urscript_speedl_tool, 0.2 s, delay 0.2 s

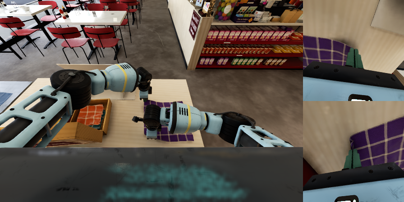R 4 603 242, 1 100 2, 5 -2 100, 2. L -43 566 462, 0 100 8, 1 -8 100, 2. Base. Head 0 52. Camera 625, 0 78 62, 100 0 0

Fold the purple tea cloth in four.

speedl(in_tool([0.000, 0.001, 0.005, 0.00, 0.00, 0.00]), a=5) # right
rq_move(255) # right
speedl(in_tool([0.000, 0.000, 0.000, 0.00, 0.00, 0.00]), a=5) # left
rq_move(251) # left
set_base([0.000, 0.000, 0.00])
set_head([0.00, 0.00])
